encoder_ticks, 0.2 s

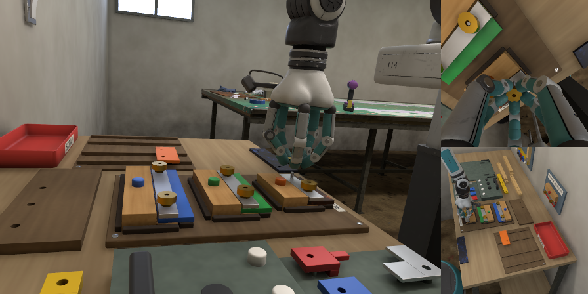R joints -8 26 136 0 19 -169, 410 47 58, -1 0 -100, -100 7 1, 19, tips 0 -18 146, 16 -5 146, 10 13 145, -10 14 146, -17 -6 146. Torso joints 782. Base. Camera 672 543 195, -24 -94 -23, -97 23 8
1963,2339,3593,2052,2263,128,19,0,-18,146,16,-5,146,10,13,145,-10,14,146,-17,-6,146,782,0,0,2048

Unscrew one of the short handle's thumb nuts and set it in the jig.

1965,2340,3591,2050,2266,144,4,0,-5,139,2,0,137,3,0,137,-3,-2,136,-1,0,137,782,0,0,2048
